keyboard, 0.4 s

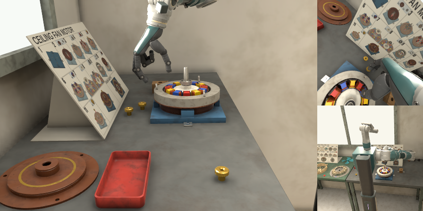R -15 210 867, 35 94 -1, -94 35 -2, 60, tips 15 9 124, 24 84 126, 6 84 126, -10 40 66, -21 39 60. Base. Camera 332, -1 34 94, 100 4 0

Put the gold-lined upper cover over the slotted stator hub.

> w1 x1 B -4 23 0.0
